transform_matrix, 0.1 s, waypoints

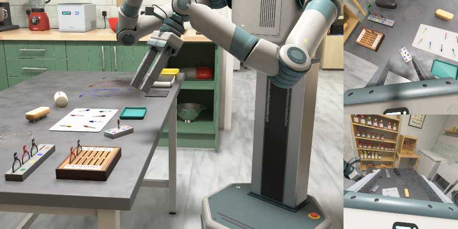R 591 -293 432, 92 28 -28, 30 -95 5, 128. L 737 9 144, 52 -18 -84, -37 -93 -3, 72. Camera 1500 879 393, -69 -67 -28, -70 72 0
right matrix: 0.254 0.304 0.918 0.591 0.133 -0.951 0.278 -0.293 0.958 0.051 -0.282 0.432; gripper: 0.128
left matrix: 0.772 -0.365 0.520 0.737 -0.319 -0.930 -0.180 0.009 0.549 -0.027 -0.835 0.144; gripper: 0.072

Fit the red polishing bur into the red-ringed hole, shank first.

right matrix: 0.253 0.305 0.918 0.591 0.134 -0.951 0.279 -0.293 0.958 0.052 -0.281 0.432
left matrix: 0.857 -0.357 0.371 0.765 -0.328 -0.934 -0.139 -0.022 0.396 -0.003 -0.918 0.090
